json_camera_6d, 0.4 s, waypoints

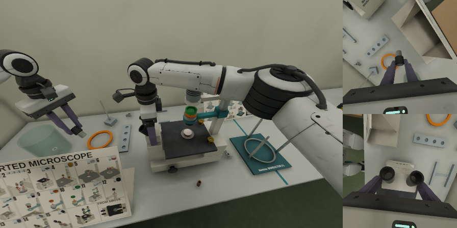R -79 75 489, 0 74 67, -18 -66 73, 104. L -405 59 474, 0 74 67, -37 62 -69, 30. Base. Head 2 42. Camera 1365, 0 -74 -67
{"right": {"position": [-0.079, 0.075, 0.489], "rotation": [-0.984, 0.120, -0.130, -0.177, -0.664, 0.727], "gripper": 0.104}, "left": {"position": [-0.405, 0.059, 0.474], "rotation": [0.928, 0.251, -0.274, -0.372, 0.624, -0.687], "gripper": 0.030}, "base": [0.000, 0.000, 0.000], "head": [0.038, 0.735]}

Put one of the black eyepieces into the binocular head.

{"right": {"position": [-0.079, 0.081, 0.494], "rotation": [-0.984, 0.120, -0.130, -0.177, -0.664, 0.726], "gripper": 0.094}, "left": {"position": [-0.405, 0.059, 0.473], "rotation": [0.928, 0.251, -0.274, -0.372, 0.624, -0.687], "gripper": 0.021}, "base": [0.000, 0.000, 0.000], "head": [0.037, 0.735]}
